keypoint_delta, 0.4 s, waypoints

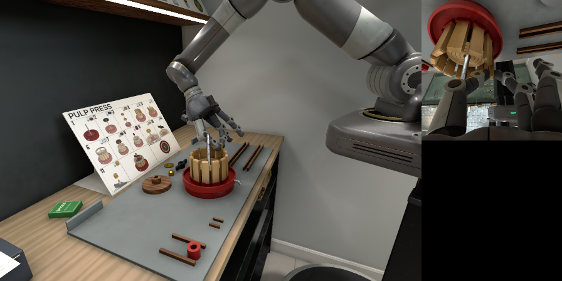R 22 287 736, 44 84 -31, 62 -4 78, 3, tips 0 -15 175, 30 95 177, 0 11 178, -30 96 176. Base. Camera 429, -1 35 94, 100 2 0

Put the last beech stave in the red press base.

R501517500501500503496501496t500512495i500500500m500479490r500500500 B500500500
